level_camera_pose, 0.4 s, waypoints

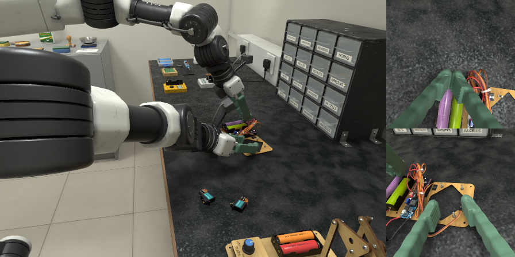R 147 396 637, 70 45 56, 63 0 -78, 34. L 170 378 783, 48 86 18, 36 0 -93, 0. Camera 421, 0 48 88, 100 0 0
R537599409570545556563500422034 L542594446548586518536500407000

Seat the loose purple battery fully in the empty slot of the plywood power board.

R537602409569547555562500422034 L544595446548586518535500406000
